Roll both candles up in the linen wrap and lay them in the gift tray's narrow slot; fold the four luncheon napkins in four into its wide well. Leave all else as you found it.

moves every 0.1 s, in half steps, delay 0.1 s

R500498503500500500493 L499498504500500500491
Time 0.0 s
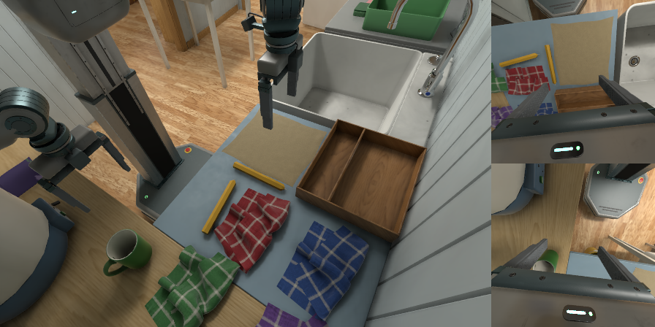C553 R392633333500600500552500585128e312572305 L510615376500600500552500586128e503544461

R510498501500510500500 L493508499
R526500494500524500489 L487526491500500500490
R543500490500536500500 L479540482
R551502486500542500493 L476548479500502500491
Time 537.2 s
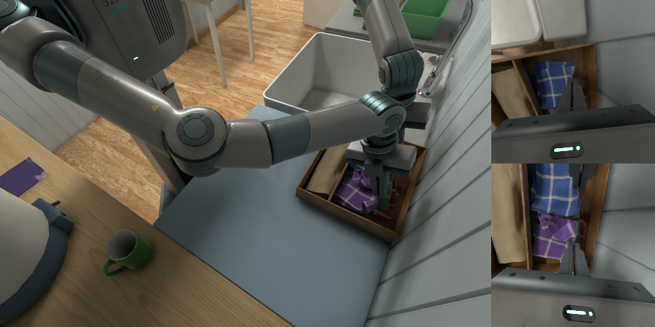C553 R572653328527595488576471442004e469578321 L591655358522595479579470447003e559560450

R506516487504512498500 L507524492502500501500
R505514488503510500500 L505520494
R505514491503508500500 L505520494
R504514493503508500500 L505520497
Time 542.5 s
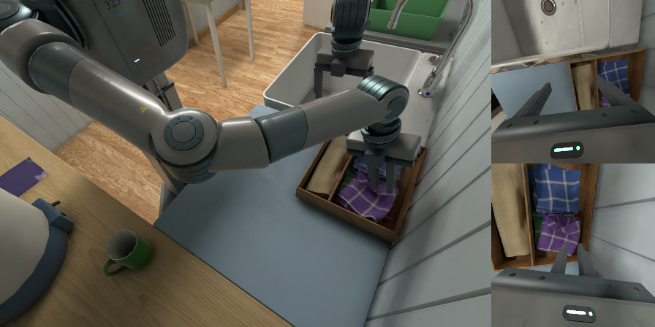C553 R570642328530595486574468441022e467574315 L551633397507600496583492445113e559544481

L392498576506500511500e495500543
L395498573506500511500e494500534
L423500552
L458498527
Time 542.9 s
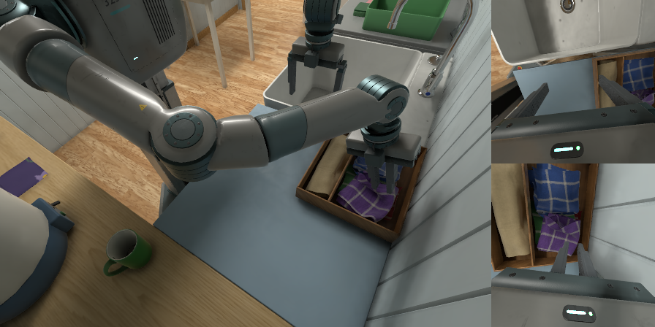C553 R570642328530595486574468441022e467574315 L534633409501600499583498444128e558544488

hold
hold
hold
hold
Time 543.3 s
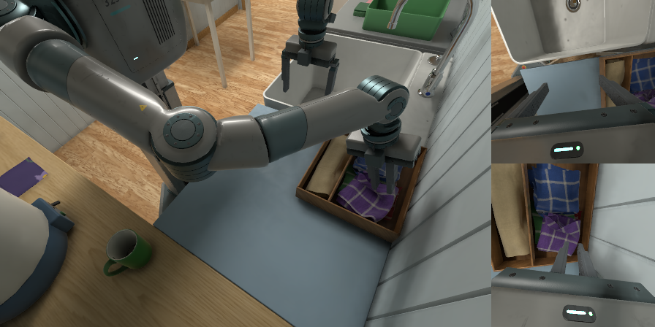C553 R570642328530595486574468441022e467574315 L533633410500600499583499444128e558544489

R485512503506502502500
R473528503513504503503
R465542504517506504500
R468544504519506506500
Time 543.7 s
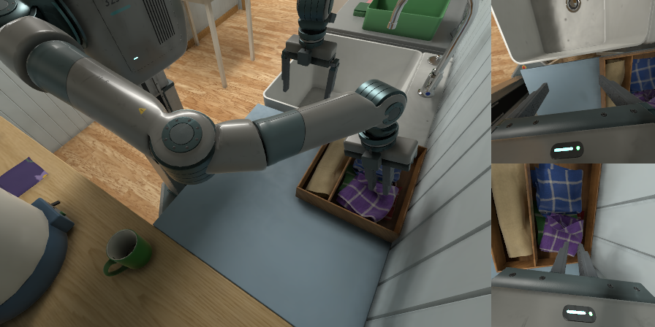C553 R567646328528596491574473438025e465576313 L533633411500600499583499444128e558544489

R475540505520506507500
R481540507519506506500
R489540506513504503500
R495538506
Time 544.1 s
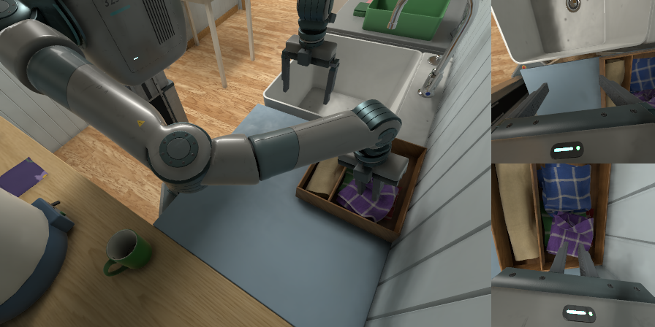C553 R564653329524597500572482433025e463581313 L533633410500600499583499444128e558544489

R499534507
R502528507
R505516510
R506506511500500500500
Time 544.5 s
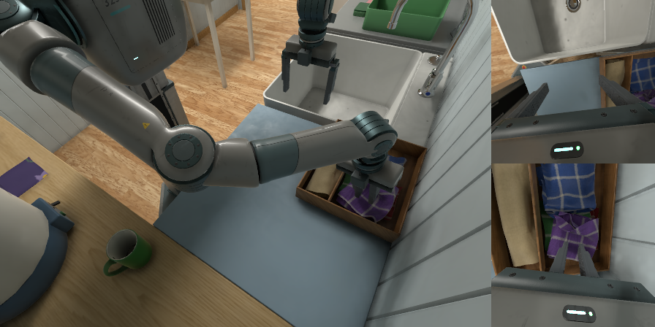C553 R564659330524597501572483433025e464584316 L533633410500600499583499444128e558544489

R510500516
R513498519
R517498523
R517498523
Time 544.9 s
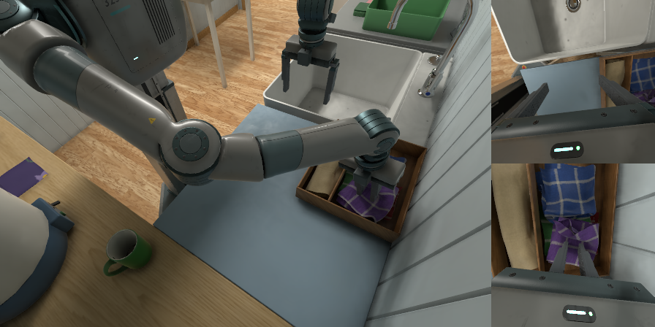C553 R567659333524597501572483433025e467583320 L533633410500600499583499444128e558544489

R517498523
R516498522
R516498522
R516498522
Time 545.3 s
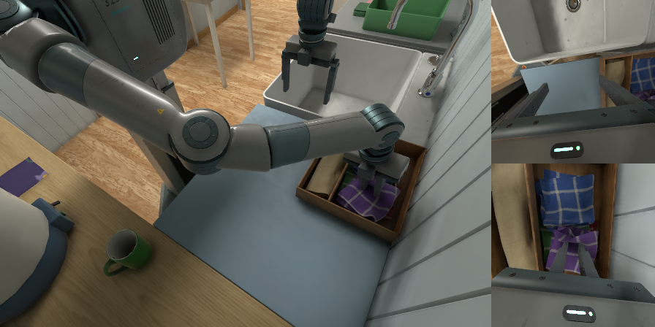C553 R570659337524597501572483433025e470582325 L533633410500600499583499444128e558544489

R516498522
R516500522
R514500520
R513500519
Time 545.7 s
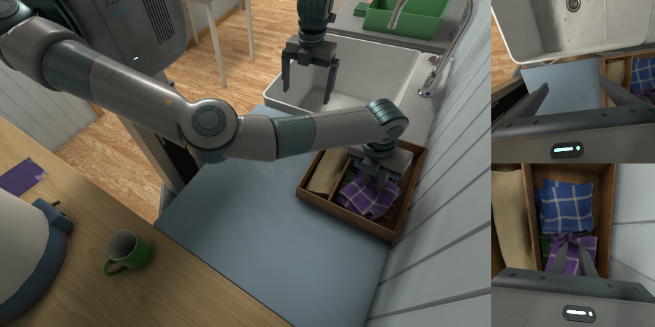C553 R574660341524597501572483433025e473582331 L533633410500600499583499444128e558544489

R510500513
R505500510
R502498504
hold
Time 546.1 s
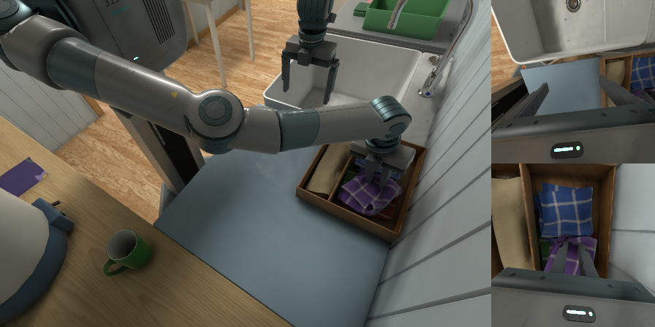C553 R576660342524597501572483433025e475581335 L533633410500600499583499444128e558544489

R496488502
R494478500
R493462502
R490452502500500500509
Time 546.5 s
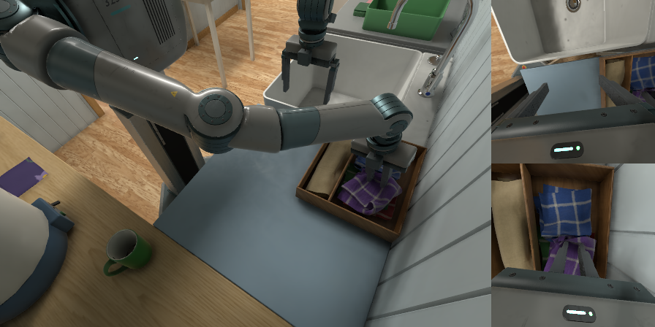C553 R576657343524597501572483433025e475580333 L533633410500600499583499444128e558544489

R484446500496496505500
R477446496492494506509
R465442491489490509500
R454442486487490510508
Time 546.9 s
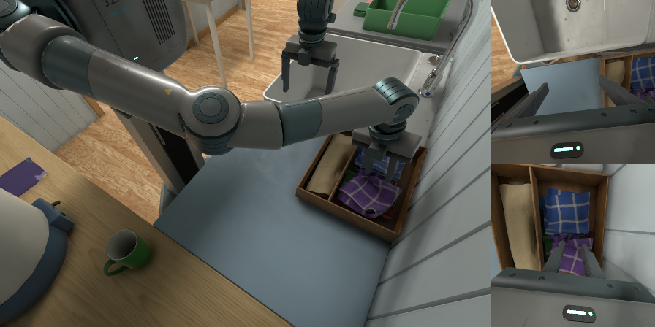C553 R573649342521598498575483436041e474575329 L533633410500600499583499444128e558544489

R442436482485490511500
R438438481487492512500e484474460
R452454485491494508500e489484472
R471474494
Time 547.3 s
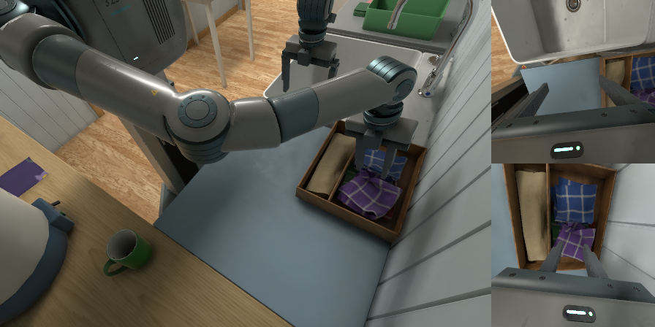C553 R564639339516598491579482441049e471571321 L533633410500600499583499444128e558544489

hold
R494498500500500503500
hold
hold
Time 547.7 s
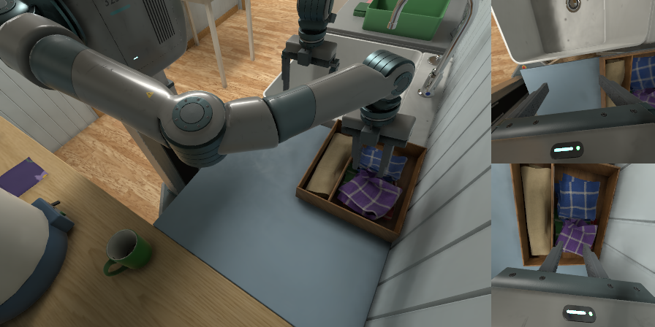C553 R563638339515598491579483442049e471571320 L533633411500600499583499444128e558544489

hold
R476484500502498501510
R454470498502498504520
R436460495503498505500
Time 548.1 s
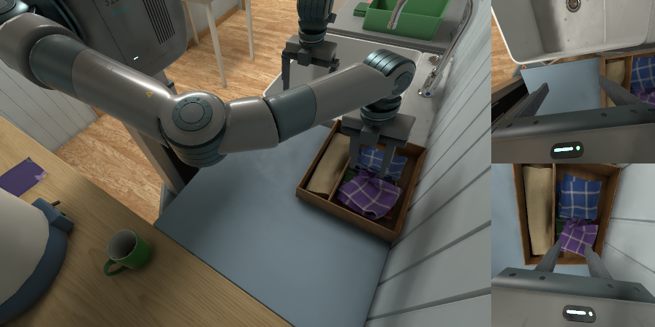C553 R560636339514599492580484442069e470570318 L533633411500600499583499444128e558544489

R426460494505498507510
R420464495505498507500
R416468496505498507510
R409472495503498508500
